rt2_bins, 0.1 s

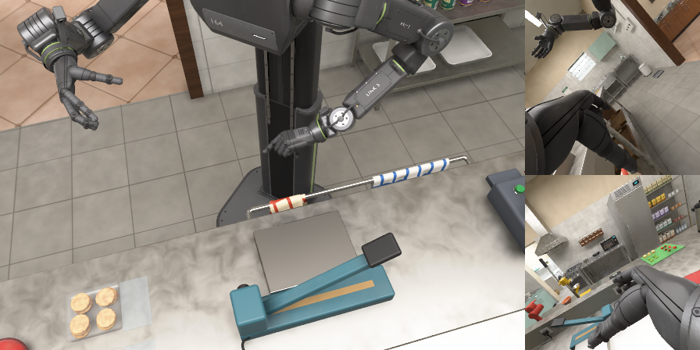R 476 -69 1342, -23 91 -35, 97 24 -3, 81, tips 13 -10 103, 18 89 104, 3 90 105, -11 90 102, -24 88 86. L 153 121 925, 32 -32 -89, -55 70 -45, 60, tips 13 11 103, 13 -88 104, 6 -37 62, -8 -34 55, -18 -33 50. Camera 813 499 1918, -47 -32 -82, -50 86 -5

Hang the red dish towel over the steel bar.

0 128 128 128 128 128 128 0 128 128 128 128 128 128 128 128 128 128 128 128 128 128 128 128 128 128 128 128 128 63 128 128 128 128 128 128 128 128 128 128 128 128 128 128 128
